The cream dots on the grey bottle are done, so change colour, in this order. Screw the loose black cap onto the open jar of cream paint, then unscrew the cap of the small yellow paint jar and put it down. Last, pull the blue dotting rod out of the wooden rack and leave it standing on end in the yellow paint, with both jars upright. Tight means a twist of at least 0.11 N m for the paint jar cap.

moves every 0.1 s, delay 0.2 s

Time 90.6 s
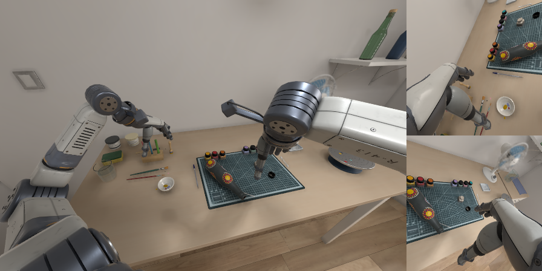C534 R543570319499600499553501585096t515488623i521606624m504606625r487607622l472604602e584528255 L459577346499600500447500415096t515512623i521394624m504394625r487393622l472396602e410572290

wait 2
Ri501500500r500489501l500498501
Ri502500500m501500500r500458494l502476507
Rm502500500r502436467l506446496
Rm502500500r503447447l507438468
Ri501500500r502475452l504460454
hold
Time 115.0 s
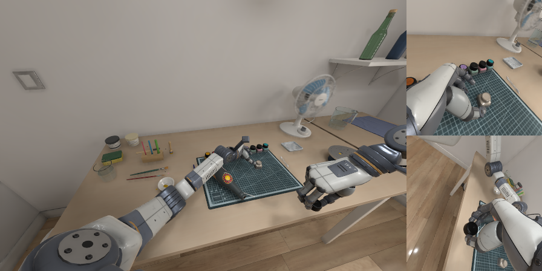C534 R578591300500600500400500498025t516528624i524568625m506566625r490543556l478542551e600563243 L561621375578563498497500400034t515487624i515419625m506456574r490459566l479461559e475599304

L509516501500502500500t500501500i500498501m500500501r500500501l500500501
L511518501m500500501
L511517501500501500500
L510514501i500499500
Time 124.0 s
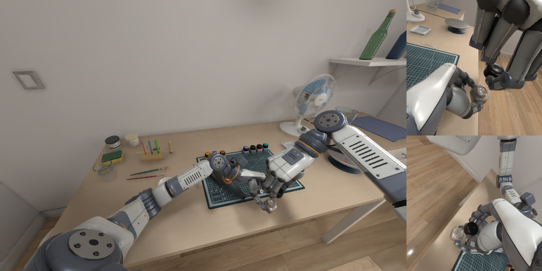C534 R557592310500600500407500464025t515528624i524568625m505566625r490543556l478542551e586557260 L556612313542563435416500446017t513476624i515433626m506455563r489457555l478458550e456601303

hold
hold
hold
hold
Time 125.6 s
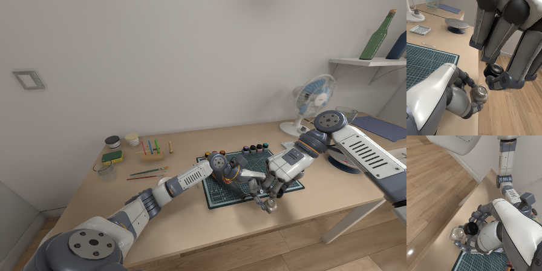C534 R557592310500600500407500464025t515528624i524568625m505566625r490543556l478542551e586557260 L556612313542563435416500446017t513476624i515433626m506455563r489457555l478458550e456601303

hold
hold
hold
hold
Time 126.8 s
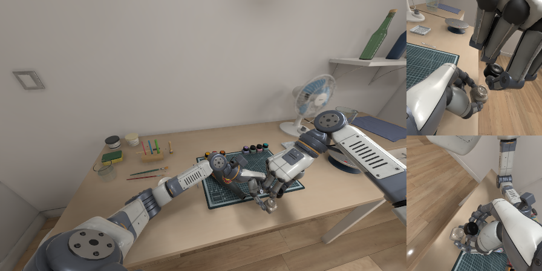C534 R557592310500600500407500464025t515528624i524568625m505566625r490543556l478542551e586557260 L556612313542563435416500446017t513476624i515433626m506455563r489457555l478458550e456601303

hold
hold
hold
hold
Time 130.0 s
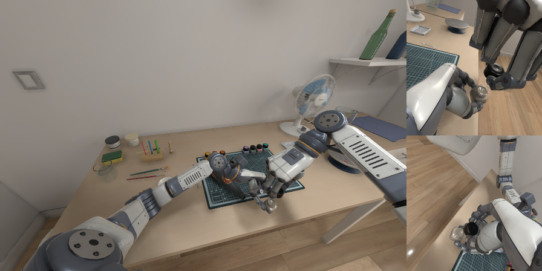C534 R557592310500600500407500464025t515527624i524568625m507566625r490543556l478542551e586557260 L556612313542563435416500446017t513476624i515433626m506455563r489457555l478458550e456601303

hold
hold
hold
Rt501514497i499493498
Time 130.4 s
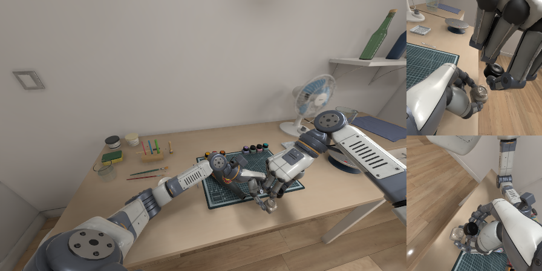C534 R557592310500600500407500464025t515527624i524568625m507566625r490543556l478542551e586557260 L556612313542563435416500446017t513476624i515433626m506455563r489457555l478458550e456601303

hold
hold
hold
hold
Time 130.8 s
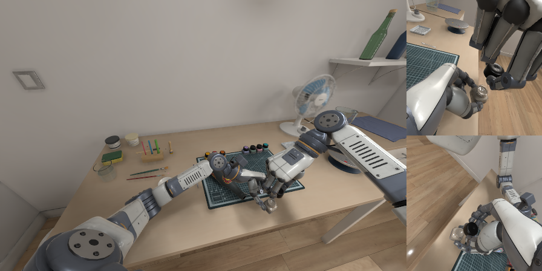C534 R557592310500600500407500464025t515527624i524567625m507566625r490543556l478542551e586557260 L556612313542563435416500446017t513476624i515433626m506455563r489457555l478458550e456601303

hold
hold
hold
hold
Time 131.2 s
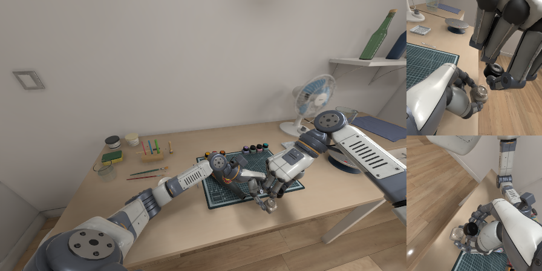C534 R557592310500600500407500464025t515527624i524567625m507566625r490543556l478542551e586557260 L556612313542563435416500446017t513476624i515433626m506455563r489457555l478458550e456601303

Rt502515496
hold
hold
hold
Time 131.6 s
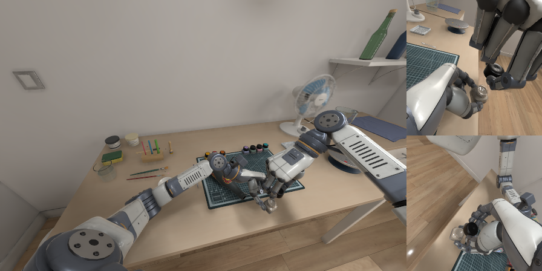C534 R557592310500600500407500464025t515527624i524567625m507566625r490543556l478542551e586557260 L556612313542563435416500446017t513476624i515433626m506455563r489457555l478458550e456601303

hold
hold
hold
hold
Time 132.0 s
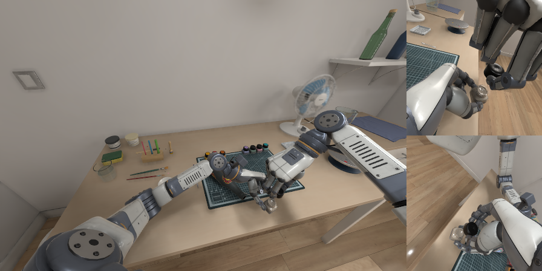C534 R557592310500600500407500464025t515527624i524567625m507566625r490543556l478542551e586557260 L556612313542563435416500446017t513476624i515433626m506455563r489457555l478458550e456601303

hold
hold
hold
hold
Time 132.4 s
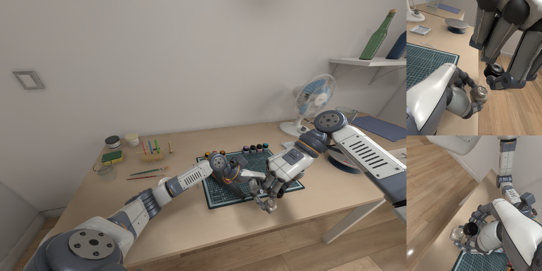C534 R557592310500600500407500464025t515527624i524567625m507566625r490543556l478542551e586557260 L556612313542563435416500446017t513476624i515433626m506455563r489457555l478458550e456601303

hold
hold
hold
hold
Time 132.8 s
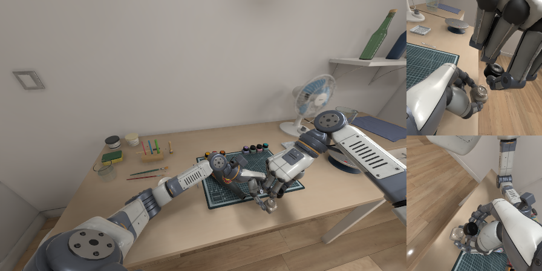C534 R557592310500600500407500464025t515527624i524567625m507566625r490543556l478542551e586557260 L556612313542563435416500446017t513476624i515433626m506455563r489457555l478458550e456601303

hold
hold
hold
hold
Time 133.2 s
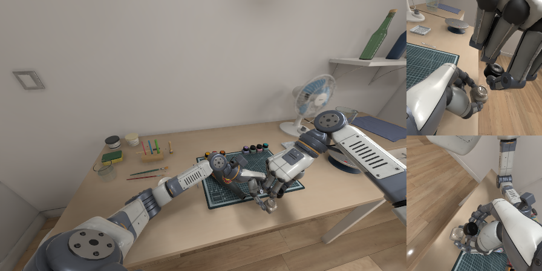C534 R557592310500600500407500464025t515527624i524567625m507566625r490543556l478542551e586557260 L556612313542563435416500446017t513476624i515433626m506455563r489457555l478458550e456601303

hold
hold
hold
hold
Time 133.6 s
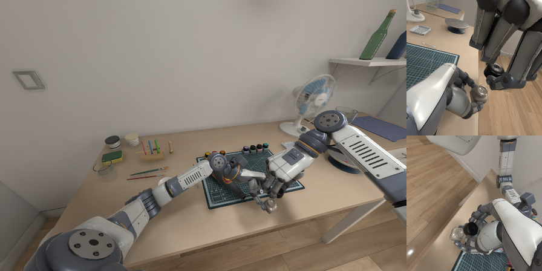C534 R557592310500600500407500464025t515527624i524567625m507566625r490543556l478542551e586557260 L556612313542563435416500446017t513476624i515433626m506455563r489457555l478458550e456601303

Rt503515496i499494499m499493498
hold
hold
hold
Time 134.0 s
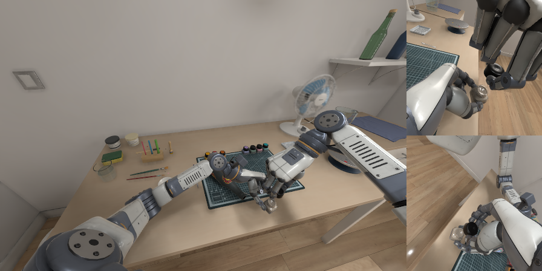C534 R557592310500600500407500464025t516527624i524568625m506566625r490543556l478542551e586557260 L556612313542563435416500446017t513476624i515433626m506455563r489457555l478458550e456601303

Rt500514496i499493498
hold
hold
hold
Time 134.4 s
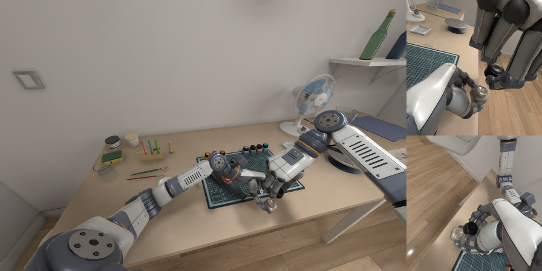C534 R557592310500600500407500464025t517527624i524568625m506565625r490543556l478542551e586557260 L556612313542563435416500446017t513476624i515433626m506455563r489457555l478458550e456601303

hold
Rt499514496
hold
hold
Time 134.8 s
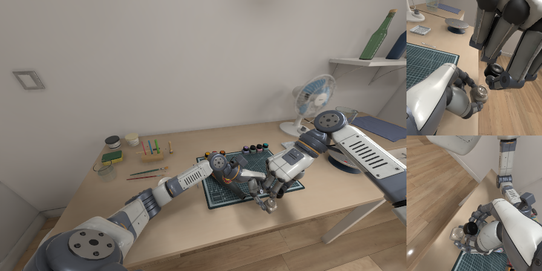C534 R557592310500600500407500464025t517527624i524568625m506565625r490543556l478542551e586557260 L556612313542563435416500446017t513476624i515433626m506455563r489457555l478458550e456601303

hold
hold
hold
hold
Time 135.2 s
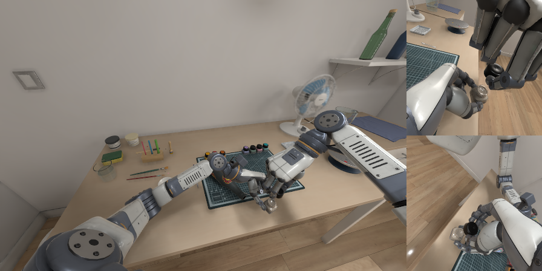C534 R557592310500600500407500464025t516527624i524568625m506566625r490543556l478542551e586557260 L556612313542563435416500446017t513476624i515433626m506455563r489457555l478458550e456601303

hold
hold
hold
hold
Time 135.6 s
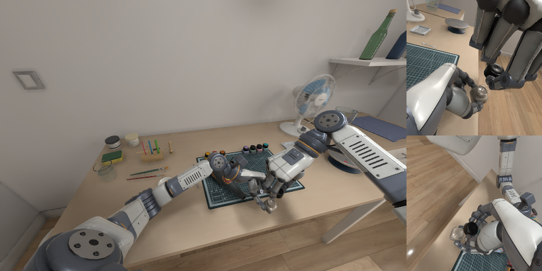C534 R557592310500600500407500464025t516527624i524568625m506566625r490543556l478542551e586557260 L556612313542563435416500446017t513476624i515433626m506455563r489457555l478458550e456601303

Rt499514496
hold
hold
hold
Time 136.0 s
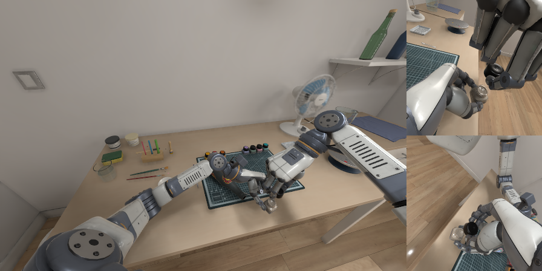C534 R557592310500600500407500464025t516527624i524568625m506566626r490543556l478542551e586557260 L556612313542563435416500446017t513476624i515433626m506455563r489457555l478458550e456601303

hold
hold
hold
hold
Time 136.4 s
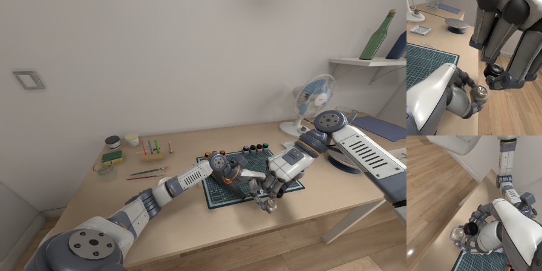C534 R557592310500600500407500464025t515527624i524568625m506566626r490543556l478542551e586557260 L556612313542563435416500446017t513476624i515433626m506455563r489457555l478458550e456601303

hold
hold
hold
hold
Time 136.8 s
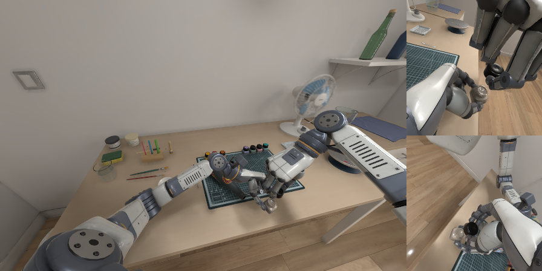C534 R557592310500600500407500464025t515527624i524568625m506566626r490543556l478542551e586557260 L556612313542563435416500446017t513476624i515433626m506455563r489457555l478458550e456601303

hold
hold
hold
hold
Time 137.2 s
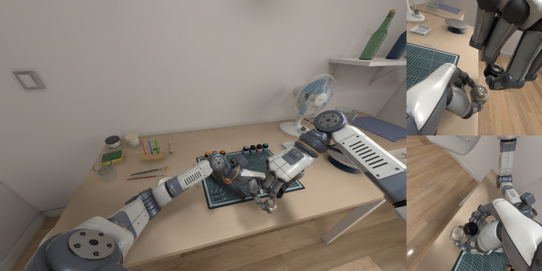C534 R557592310500600500407500464025t515527624i524568625m506566626r490543556l478542551e586557260 L556612313542563435416500446017t513476624i515433626m506455563r489457555l478458550e456601303

hold
hold
hold
hold
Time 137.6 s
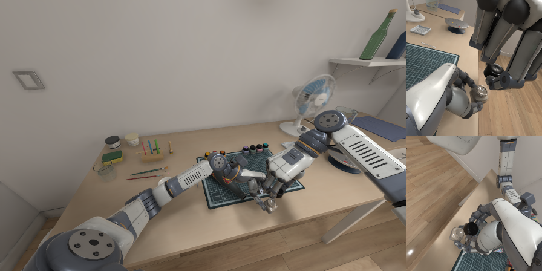C534 R557592310500600500407500464025t515527624i524568625m506566626r490543556l478542551e586557260 L556612313542563435416500446017t513476624i515433626m506455563r489457555l478458550e456601303

hold
hold
hold
hold
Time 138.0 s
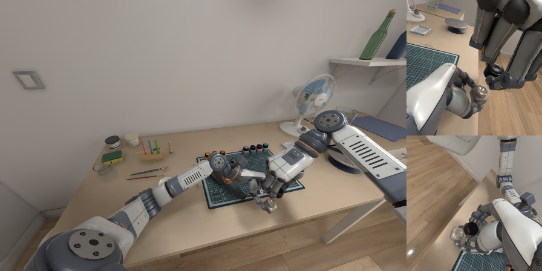C534 R557592310500600500407500464025t515527624i524568625m506566626r490543556l478542551e586557260 L556612313542563435416500446017t513476624i515433626m506455563r489457555l478458550e456601303

hold
hold
hold
hold
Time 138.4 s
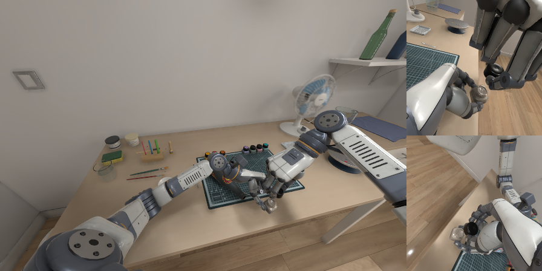C534 R557592310500600500407500464025t515527624i524568625m506566626r490543556l478542551e586557260 L556612313542563435416500446017t513476624i515433626m506455563r489457555l478458550e456601303

hold
hold
hold
hold
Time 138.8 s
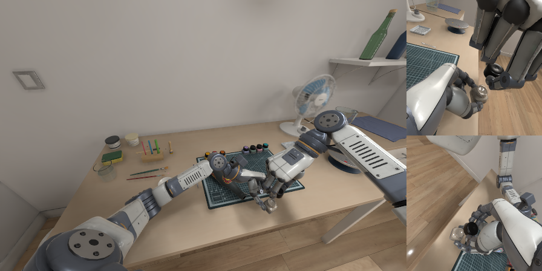C534 R557592310500600500407500464025t515527624i524568625m506566626r490543556l478542551e586557260 L556612313542563435416500446017t513476624i515433626m506455563r489457555l478458550e456601303

hold
hold
hold
hold
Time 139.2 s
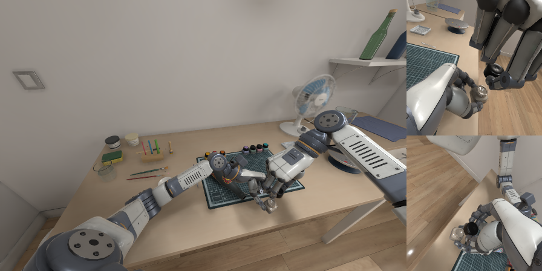C534 R557592310500600500407500464025t515527624i524568625m506566626r490543556l478542551e586557260 L556612313542563435416500446017t513476624i515433626m506455563r489457555l478458550e456601303

hold
hold
hold
hold
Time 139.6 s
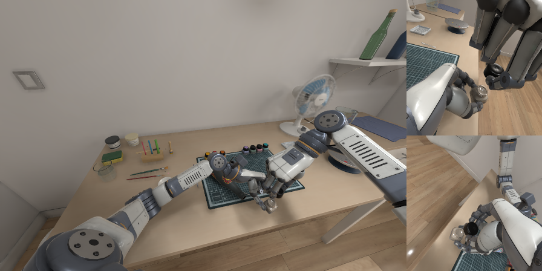C534 R557592310500600500407500464025t515527624i524568625m506566626r490543556l478542551e586557260 L556612313542563435416500446017t513476624i515433626m506455563r489457555l478458550e456601303

hold
hold
hold
hold
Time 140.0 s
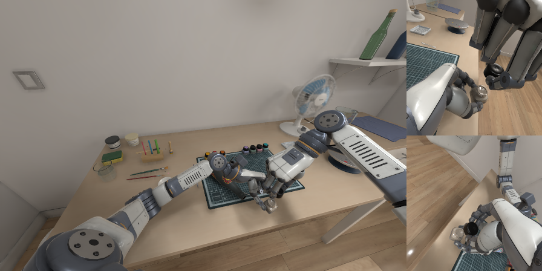C534 R557592310500600500407500464025t515527624i524568625m506566626r490543556l478542551e586557260 L556612313542563435416500446017t513476624i515433626m506455563r489457555l478458550e456601303

hold
hold
hold
hold
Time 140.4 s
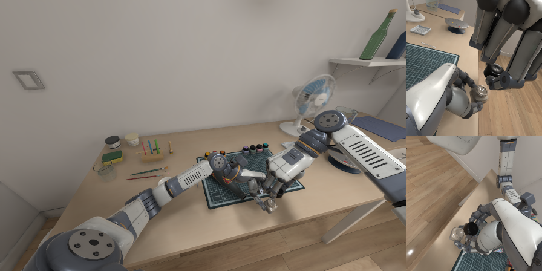C534 R557592310500600500407500464025t515527624i524568625m506566626r490543556l478542551e586557260 L556612313542563435416500446017t513476624i515433626m506455563r489457555l478458550e456601303

hold
Rt501514497m500492497
hold
hold
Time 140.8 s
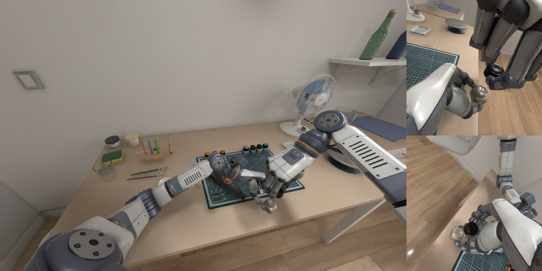C534 R557592310500600500407500464025t515527624i524568625m506566626r490543556l478542551e586557260 L556612313542563435416500446017t513476624i515433626m506455563r489457555l478458550e456601303

hold
hold
hold
hold
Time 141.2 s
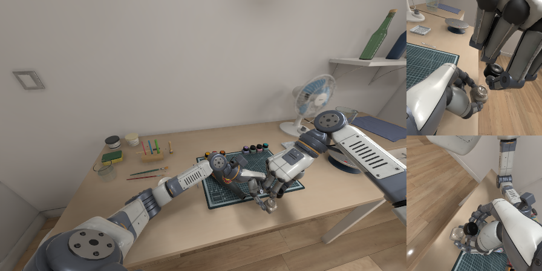C534 R557592310500600500407500464025t515527624i524568625m506566625r490543556l478542551e586557260 L556612313542563435416500446017t513476624i515433626m506455563r489457555l478458550e456601303

hold
hold
hold
hold
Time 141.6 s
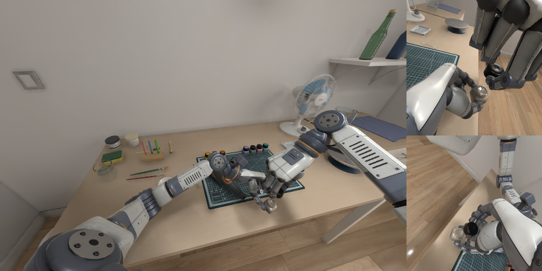C534 R557592310500600500407500464025t515527624i524568625m506566625r490543556l478542551e586557260 L556612313542563435416500446017t513476624i515433626m506455563r489457555l478458550e456601303

hold
hold
hold
hold
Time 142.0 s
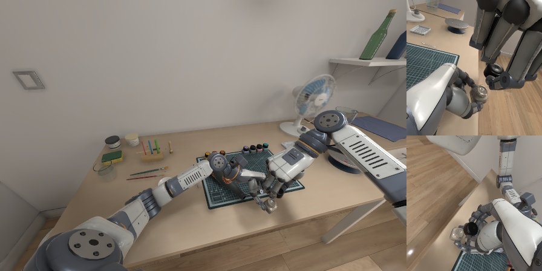C534 R557592310500600500407500464025t515527624i524568625m506566625r490543556l478542551e586557260 L556612313542563435416500446017t513476624i515433626m506455563r489457555l478458550e456601303

hold
hold
hold
hold
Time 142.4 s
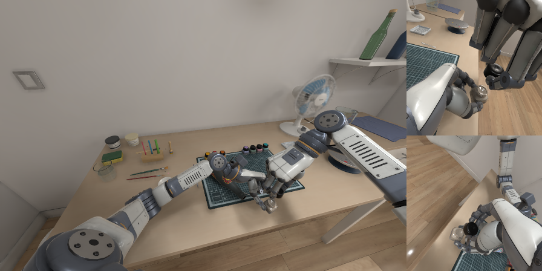C534 R557592310500600500407500464025t515527624i524568625m506566625r490543556l478542551e586557260 L556612313542563435416500446017t513476624i515433626m506455563r489457555l478458550e456601303

hold
hold
hold
hold
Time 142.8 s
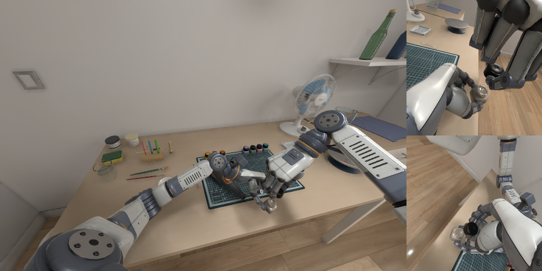C534 R557592310500600500407500464025t515527624i524568625m506566625r490543556l478542551e586557260 L556612313542563435416500446017t513476624i515433626m506455563r489457555l478458550e456601303

hold
hold
hold
hold
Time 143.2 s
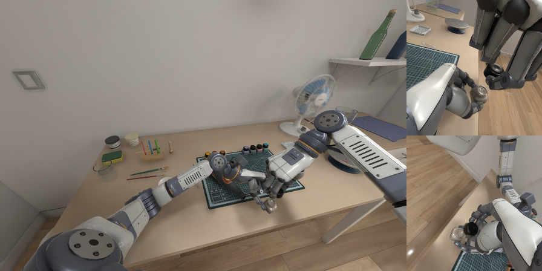C534 R557592310500600500407500464025t515527624i524568625m506566625r490543556l478542551e586557260 L556612313542563435416500446017t513476624i515433626m506455563r489457555l478458550e456601303

hold
R500501500
R502505498504500503500e510503491
R504510497508500508500e518507484
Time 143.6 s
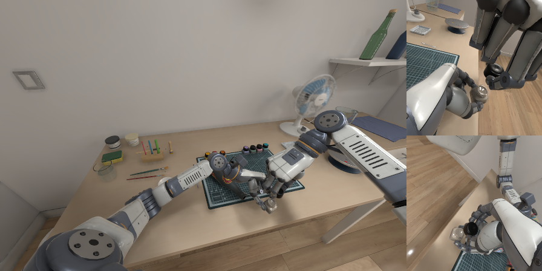C534 R557592310500600500407500464025t515527624i524568625m506566625r490543556l478542551e586557260 L556612313542563435416500446017t513476624i515433626m506455563r489457555l478458550e456601303

R505515495512500512500t501515496
R506520494514500515500t501514496i500494499
R506519495512499513500
R504515497509499509500
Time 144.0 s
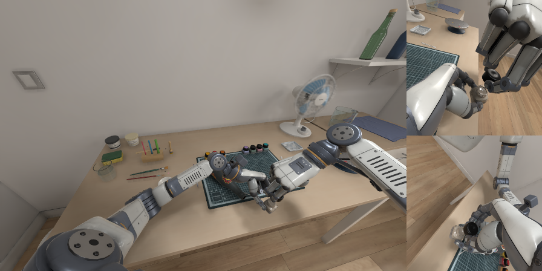C534 R558597309487598514407493464025t515527624i524568625m506566625r490543556l478542551e592560253 L556612313542563435416500446017t513476624i515433626m506455563r489457555l478458550e456601303

R501511499
R500508500501500502500
R499504501
R498502502
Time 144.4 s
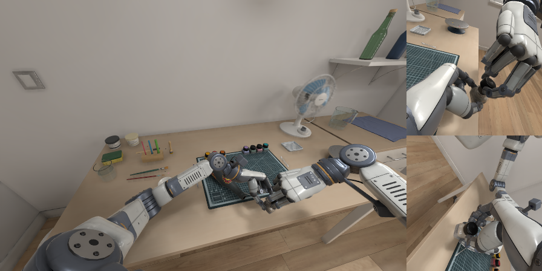C534 R559603308476594524408486462025t516527624i525568625m506566626r490543556l478542551e597569246 L556612313542563435416500446017t513476624i515433626m506455563r489457555l478458550e456601303

R497501502500500499500
R497501502499500498500
R497500503496500496500
R497500503493500493500
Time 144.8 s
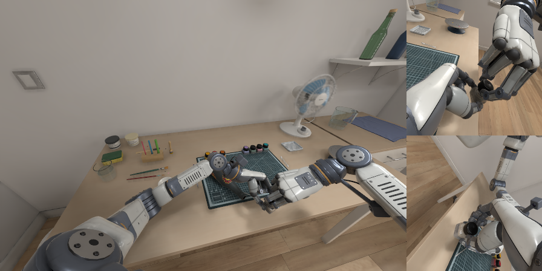C534 R558604309476594523408486462025t516527624i525568625m506566626r490543556l478542551e596569246 L556612313542563435416500446017t513476624i515433626m506455563r489457555l478458550e456601303

R497500502491501491500
R497500502490501489500
R497500503489500489500
R498501503490500490500
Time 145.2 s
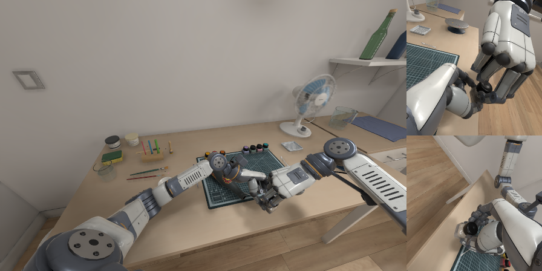C534 R557605310487598513407492464025t516527624i525568625m506566626r490543556l478542551e593566251 L556612313542563435416500446017t513476624i515433626m506455563r489457555l478458550e456601303

R499502501494500493500
R500503500497500496500
R500503499
R501502499
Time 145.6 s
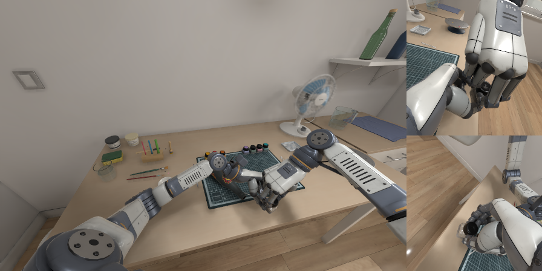C534 R560603309500600501406500465025t516527624i525568625m506566626r490543556l478542551e589560256 L558610311541563434415500447017t513476624i515433626m506455563r489457555l478458550e459599303

hold
R501501500
hold
hold
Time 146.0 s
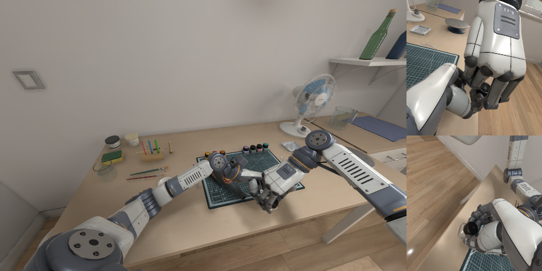C534 R557606310500600501407500464025t516527624i525568625m506566626r490543556l478542551e587562258 L556612313542563435416500446017t513476624i515433626m506455563r489457555l478458550e456601303

R500500500
hold
hold
hold
